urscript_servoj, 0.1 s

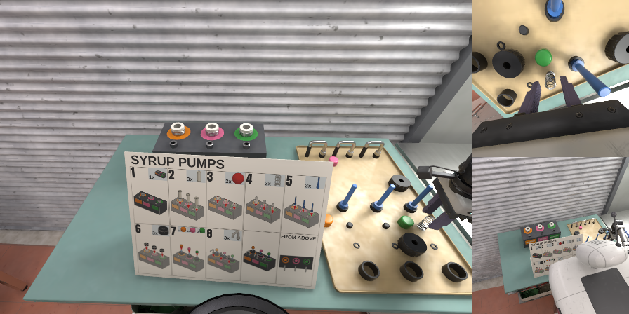R joints 96 95 -92 78 -85 89 -94, 568 -507 56, 0 0 -100, 97 -25 0, 38. Torso joints 672. Base. Camera 252 2 567, 72 2 -69, 2 -100 0
servoj([1.6795, 1.6589, -1.6065, 1.3662, -1.4812, 1.5509, -1.6371])
rq_move(167)
set_torso([0.672])
set_base([0.000, 0.000, 0.0000])

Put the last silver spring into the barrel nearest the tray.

servoj([1.6796, 1.6546, -1.6098, 1.3661, -1.4845, 1.5461, -1.6372])
set_base([0.000, 0.000, 0.0002])
